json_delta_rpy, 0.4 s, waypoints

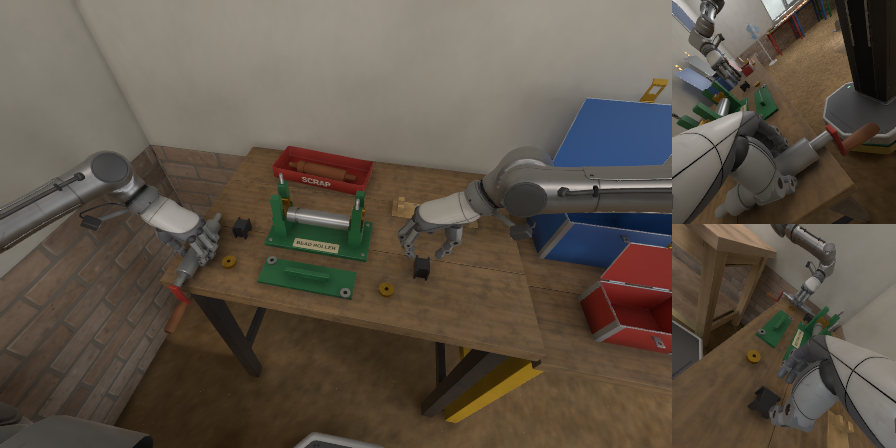R 535 -109 75, 0 0 -100, 1 100 0, 41, tips 14 22 134, 25 79 136, 6 80 136, -11 43 72. L 480 400 19, 0 0 -100, 5 100 0, 28, tips 15 -29 134, 26 -73 135, 7 -73 135, -12 -73 131. Base. Head 9 47. Camera 134 15 573, 66 11 -74, 16 -99 0

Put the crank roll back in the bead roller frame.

{"right": {"position": {"x": -0.1, "y": -0.2, "z": 0.0}, "thumb": {"thumb_x": 0.1, "thumb_y": -0.8, "thumb_z": -0.1}, "index": {"index_x": 0.0, "index_y": 0.2, "index_z": 0.0}, "middle": {"middle_x": 0.0, "middle_y": 0.2, "middle_z": 0.1}, "ring": {"ring_x": 0.4, "ring_y": 0.4, "ring_z": -0.6}}, "left": {"position": {"x": 7.7, "y": -18.7, "z": 159.0}, "rotation": {"roll": 0.4, "pitch": 0.0, "yaw": 17.9}, "grip": 0.12, "thumb": {"thumb_x": 5.0, "thumb_y": -42.1, "thumb_z": -19.1}, "index": {"index_x": -3.6, "index_y": 25.6, "index_z": -9.3}, "middle": {"middle_x": -0.8, "middle_y": 13.8, "middle_z": -5.2}, "ring": {"ring_x": 0.0, "ring_y": 6.0, "ring_z": -1.4}}, "base": {"forward": 0.1, "left": 0.0, "turn_left": 0.0}}
